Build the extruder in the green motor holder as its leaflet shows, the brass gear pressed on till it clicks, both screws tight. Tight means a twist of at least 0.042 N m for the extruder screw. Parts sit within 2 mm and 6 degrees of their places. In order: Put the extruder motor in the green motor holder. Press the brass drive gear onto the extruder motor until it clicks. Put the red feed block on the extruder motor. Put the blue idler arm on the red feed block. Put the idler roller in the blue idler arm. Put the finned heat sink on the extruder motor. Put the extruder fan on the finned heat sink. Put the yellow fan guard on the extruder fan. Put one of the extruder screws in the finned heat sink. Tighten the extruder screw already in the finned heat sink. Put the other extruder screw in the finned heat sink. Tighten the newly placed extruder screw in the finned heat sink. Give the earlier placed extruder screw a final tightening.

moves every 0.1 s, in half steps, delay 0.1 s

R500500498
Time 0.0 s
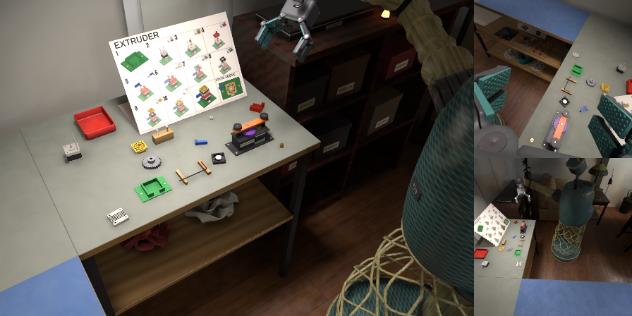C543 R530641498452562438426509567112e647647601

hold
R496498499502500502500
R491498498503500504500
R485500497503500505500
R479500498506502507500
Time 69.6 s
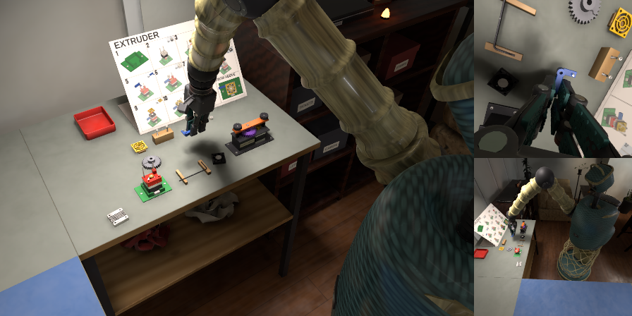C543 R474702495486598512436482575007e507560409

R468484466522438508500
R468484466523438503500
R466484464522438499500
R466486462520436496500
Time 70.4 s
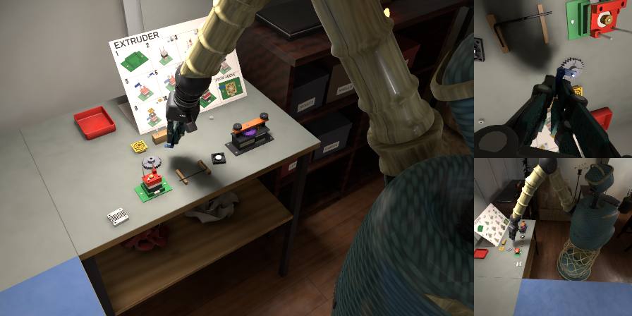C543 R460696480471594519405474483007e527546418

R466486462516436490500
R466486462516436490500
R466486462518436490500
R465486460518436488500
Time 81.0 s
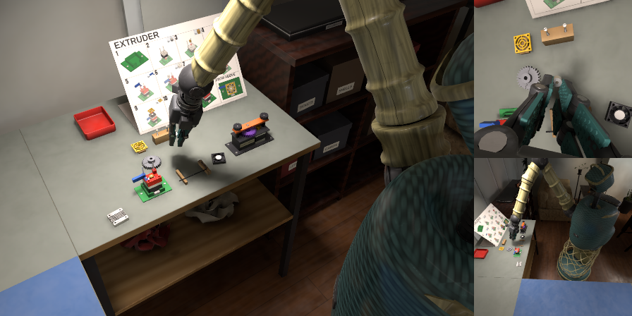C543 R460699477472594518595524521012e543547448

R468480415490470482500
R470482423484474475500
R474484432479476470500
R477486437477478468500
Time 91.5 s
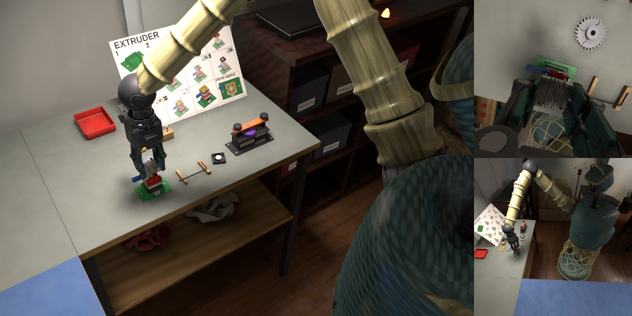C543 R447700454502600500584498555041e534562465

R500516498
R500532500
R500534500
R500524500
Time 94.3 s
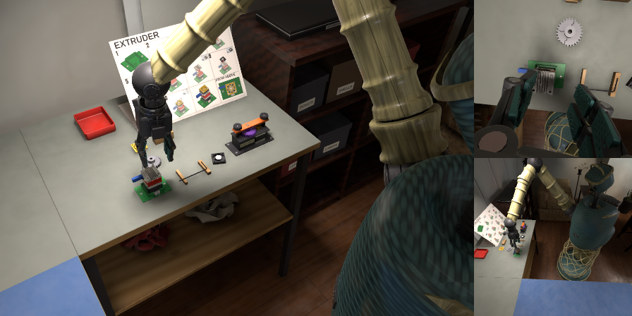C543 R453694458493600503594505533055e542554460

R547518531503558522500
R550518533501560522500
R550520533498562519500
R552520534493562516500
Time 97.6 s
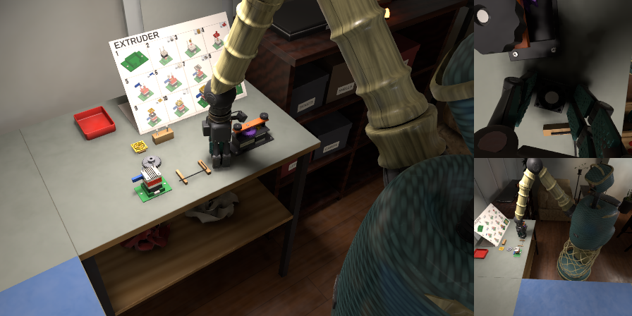C543 R493721485500600500517500402055e534555453

R500500500500500500460
R500500500500500500460
R502498500500500500490
R502498498500500500490
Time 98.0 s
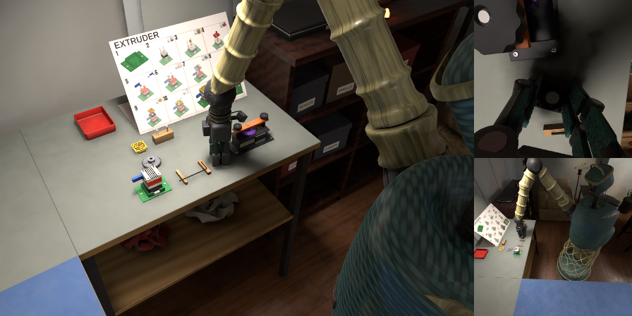C543 R493721485500600500517500402039e534555453

R500500498500500500490
hold
hold
hold
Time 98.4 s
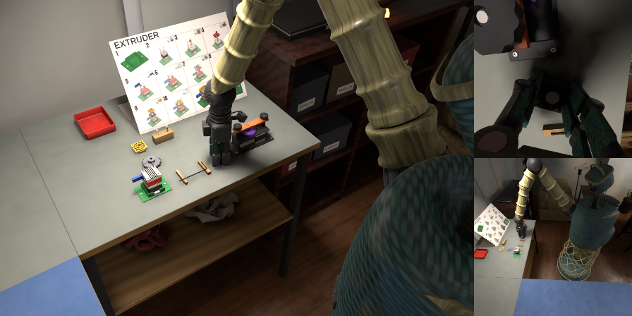C543 R493721485500600500517500402039e534555453

hold
hold
R500476500
R498456498500496500500
R490454490503486504500
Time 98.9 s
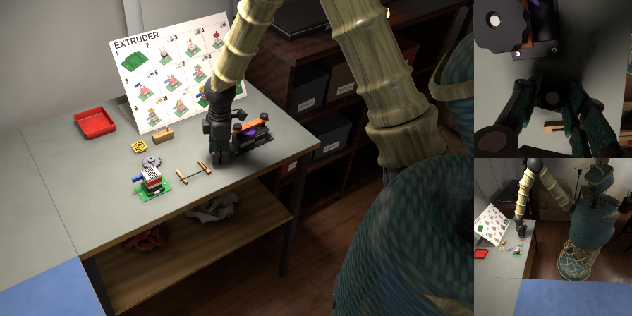C543 R493718485500600500518500402039e535554452

R478466482506472507500
R466474474510458508500
R457478468513450512500
R453478463515444513500
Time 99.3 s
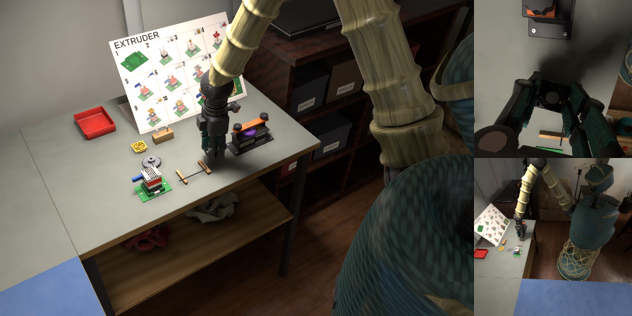C543 R486710480492600505545508411039e540548447

R451476461517440513500
R451476463517438511500
R451476461518438507500
R449476460517438503500
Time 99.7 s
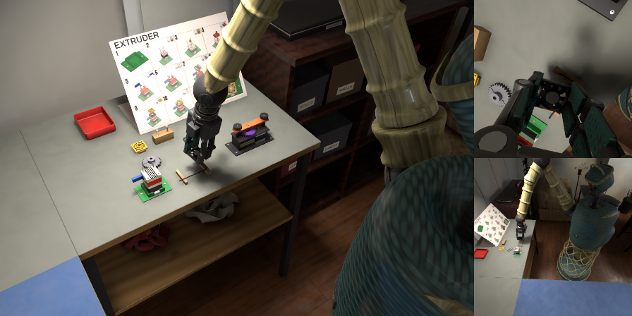C543 R475705472481597512579522443039e541545441

R448476458514438499500
R449476460511438494500
R451476463508438488500
R453476463505438483500e511518553
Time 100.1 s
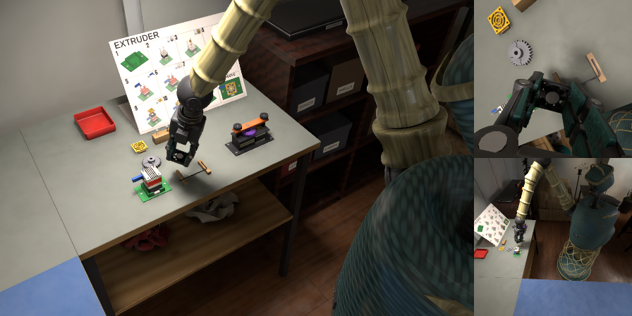C543 R466701465480597512596522482039e541545441

R453478461502440479500e505528564
R453478461497440478500e499538572
R456480464495442478500e492542569
R463482469494450481500
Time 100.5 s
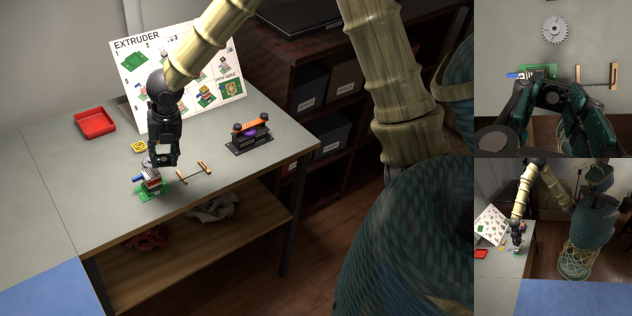C543 R455696457491599505596507527039e542550453

R468486472495458485500
R477498478496470491500
R487510486497482495500
R495510495497492496500
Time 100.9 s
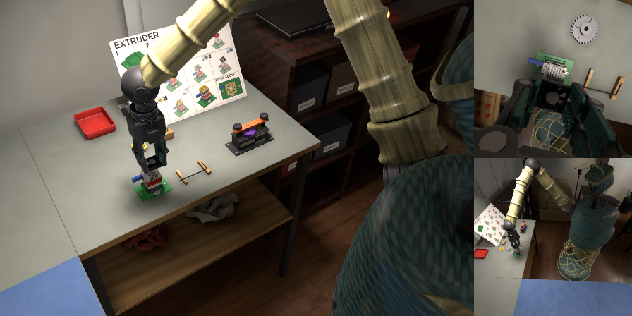C543 R449694452501600501585499553039e539558463

R498504498
hold
hold
R490506512500500502500
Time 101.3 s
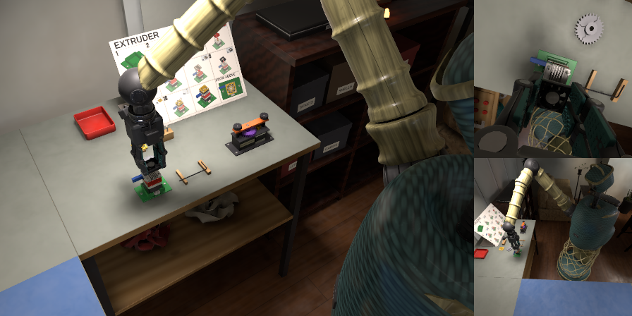C543 R449695452502600500584498555039e537560464

R483514524502498502500
R488518519
R499514504
R504510497
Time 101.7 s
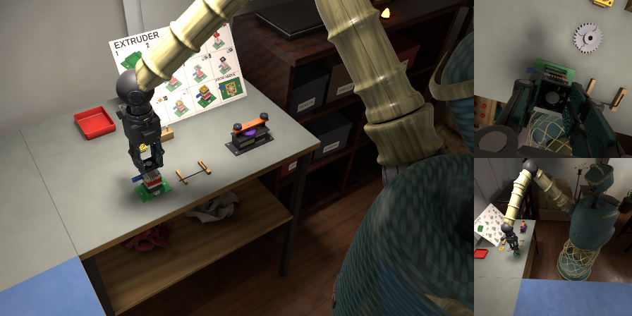C543 R446699455502600501583498555039e535562465

R503510495
hold
R500504500
hold
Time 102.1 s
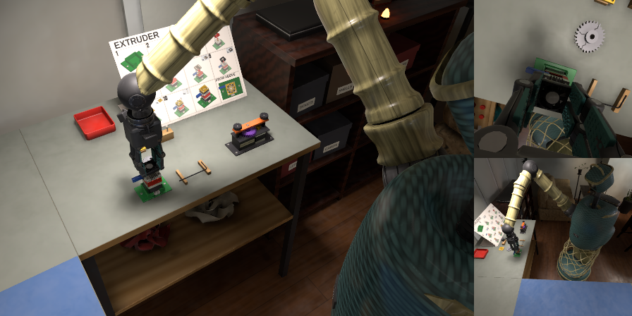C543 R447700455501600501583498555039e534563465

hold
R500510498
R500518500
R500518500
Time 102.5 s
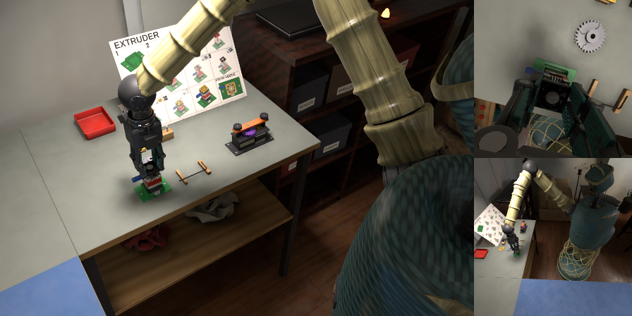C543 R447702455501600501583498555039e533563465

R500512500
hold
hold
hold
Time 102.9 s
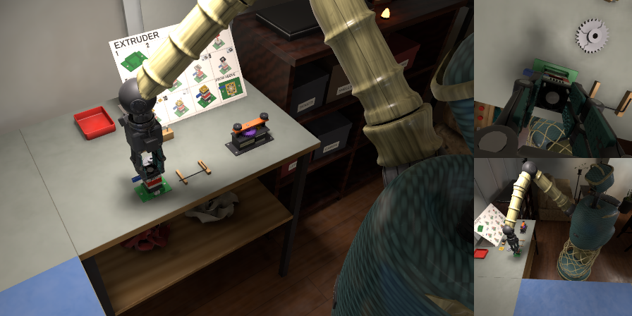C543 R447703455501600501583499555039e532564465

R500500498500500500514
hold
hold
R500498500
hold
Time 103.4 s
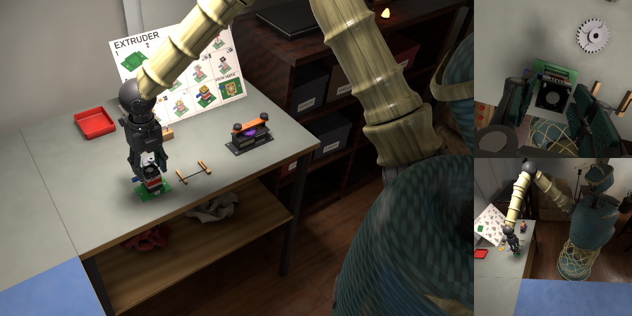C543 R446703455501600501583499555053e532564465

hold
hold
R500478500
R500458500
R500446508503500505500
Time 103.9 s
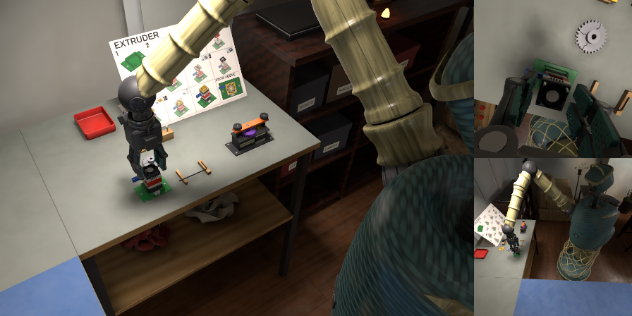C543 R446701455501600501583499555053e533563465

R494452520504500511500
R489478535508502517500
R486508550511502522503
R481526563514500528500
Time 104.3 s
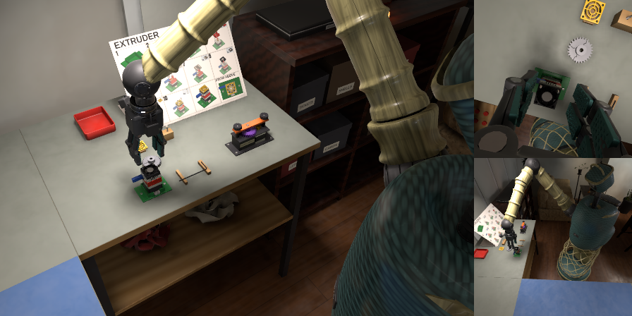C543 R445694462489599506583506555053e540558464

R478532572514500530500
R478536580514502526500
R475538587512502520500
R477538585511502512500
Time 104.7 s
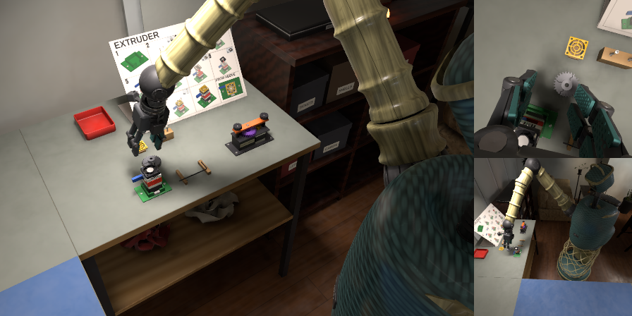C543 R440702479472595515582516555056e536559462

R479534576508502509500
R484526559
R490518541
R496510521502500502500
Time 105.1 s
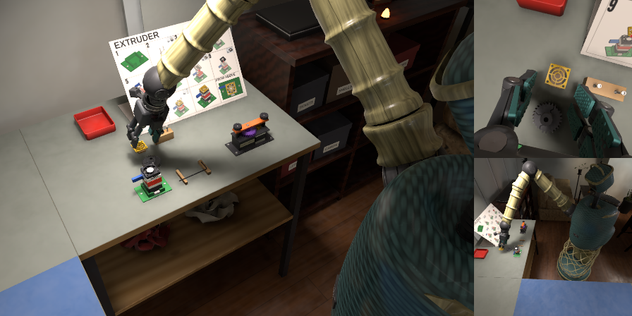C543 R436707492469593518582517555056e533564465

hold
hold
hold
hold
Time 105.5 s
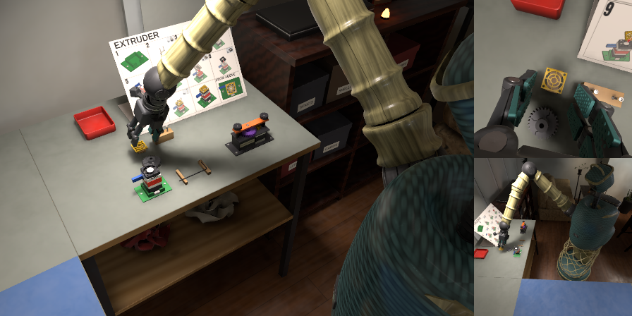C543 R436708493468593519582517555056e532565466

hold
R498500500
hold
R500500500
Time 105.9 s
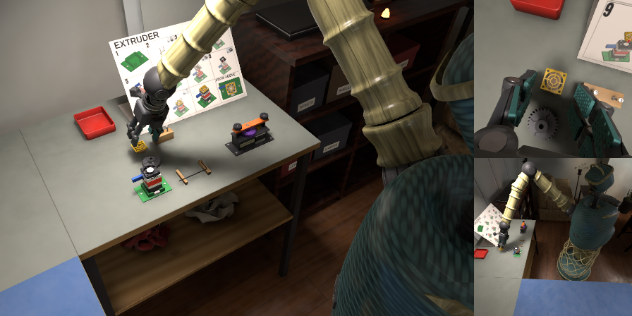C543 R436708493468593519582517555056e532565466

hold
hold
R496504503496500493500
R491510506493500485500
R488516511487500478500
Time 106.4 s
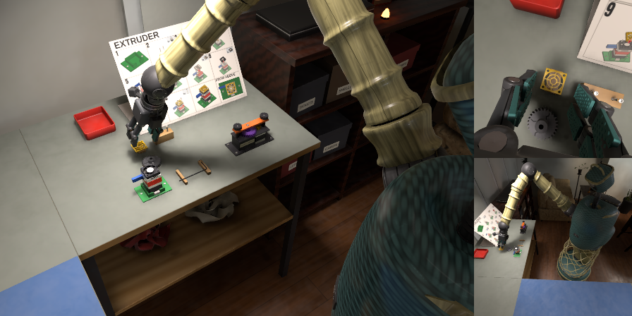C543 R435709494473595517583514555056e533569472

R486514509485500477500
R486514509485500477500
R488514509485498477500
R487518507485498479500
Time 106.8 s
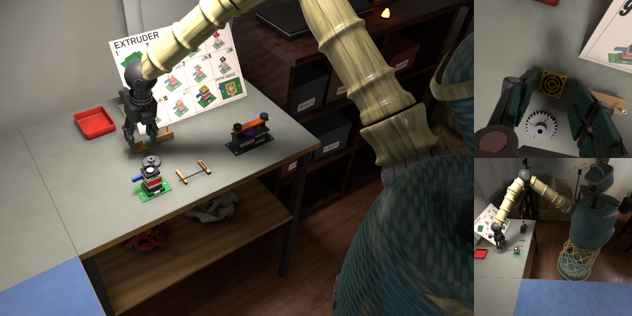C543 R432713496491599506584505554056e531582483

R489522506488498482500
R493528504494500489500
R498530500
R500518498500500500500
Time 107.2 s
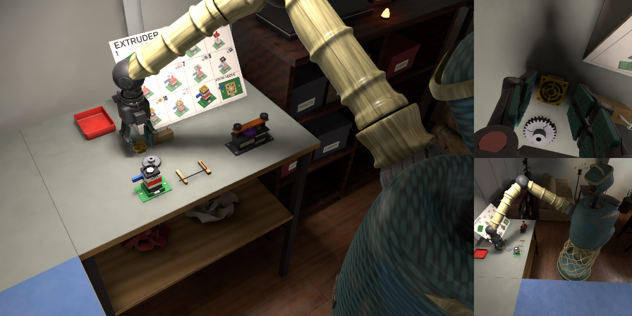C543 R431718498500600500584500554056e527589486

hold
hold
hold
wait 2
R501498496
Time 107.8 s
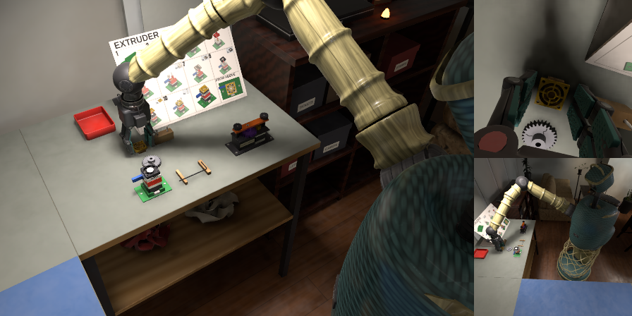C543 R431719498500600500584500554056e526590486

hold
hold
hold
R500498500500500500460
R500498500500500500460
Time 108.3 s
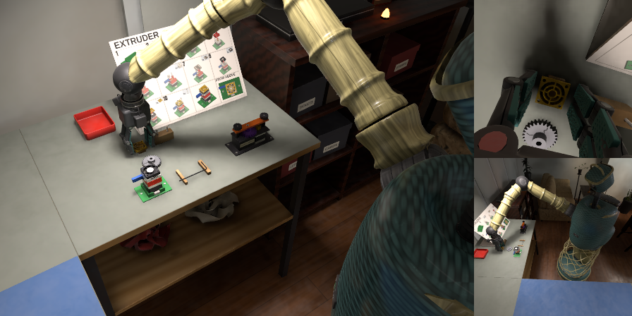C543 R431719497500600500584500554056e526590486

R500500498500500500460
R500500498500500500461
hold
hold
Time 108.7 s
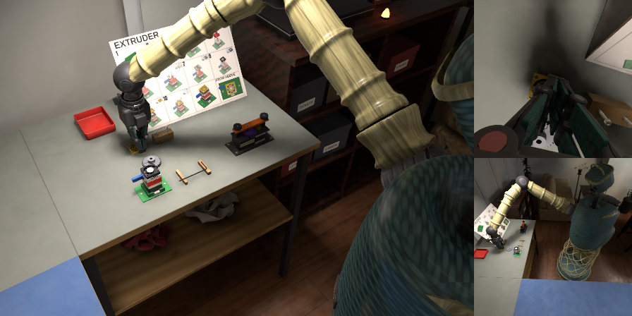C543 R431719497500600500584500554000e526590486

hold
hold
hold
R500504500
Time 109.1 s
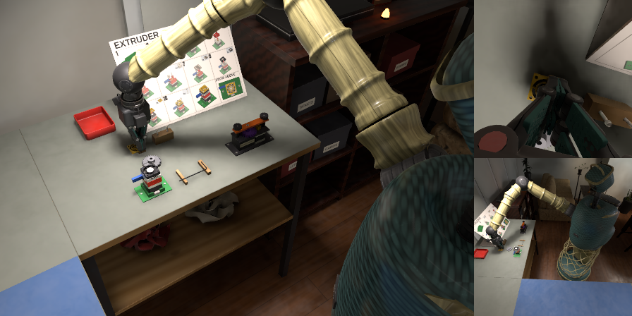C543 R431719497500600500584500554000e526590486

R502504502
R507504503
R509504506
R512504508
R509504506
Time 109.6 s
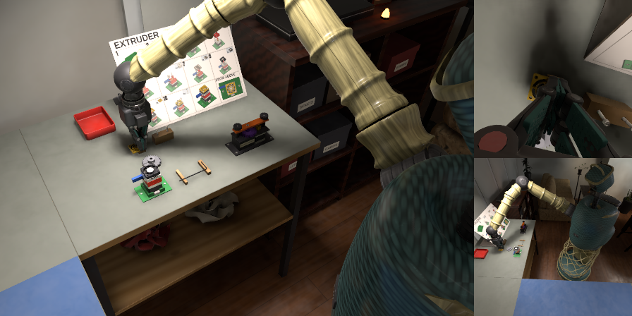C543 R432719498500600500584500555000e527590486

R509504506
hold
hold
hold
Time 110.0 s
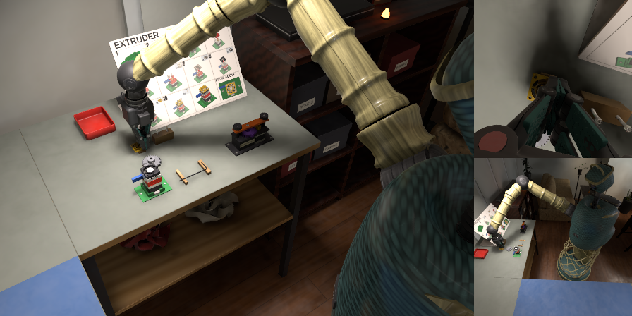C543 R433719499500600499584501554000e528590487

R500494500
R500486500502500500540
R495484495502500500540
R490488490500500500540
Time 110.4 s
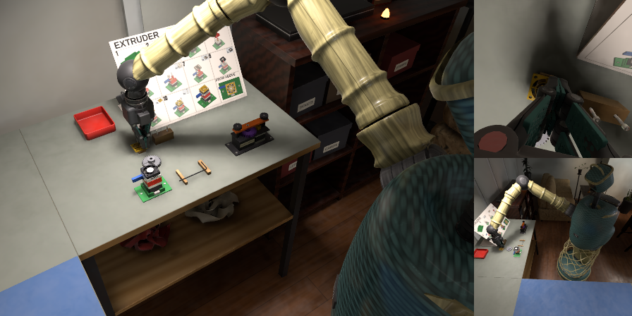C543 R433718499500600500584500554002e529589487

R485494489500500500534
R486498493
R491500494
hold
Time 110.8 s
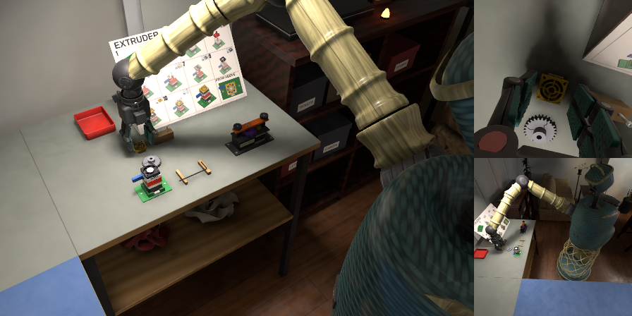C543 R430716497500600500584500554056e526589485

R500504498
R500512500
R500516500
R500512498
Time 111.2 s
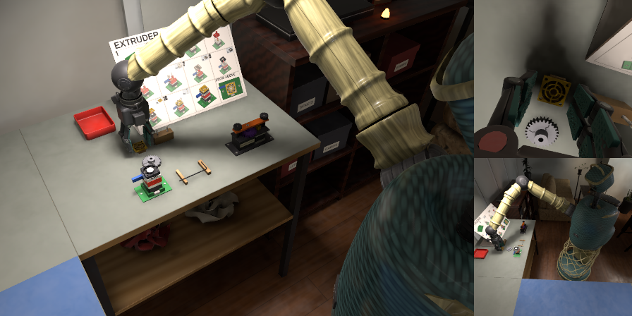C543 R430718497500600500584500554056e526589485

R502506498
hold
hold
hold
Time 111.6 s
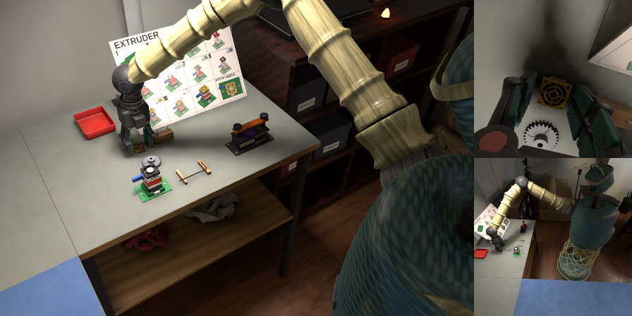C543 R430720497500600500584500554056e525590485

R500500500500500500478
hold
R500498498
hold
hold
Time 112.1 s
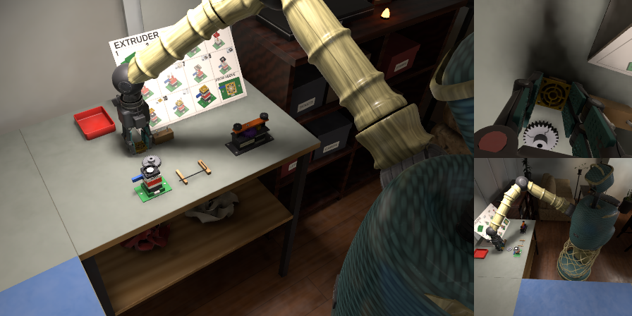C543 R430720497500600500584500554040e525590485

hold
R502476500
R499454496
R495442477
R491444455
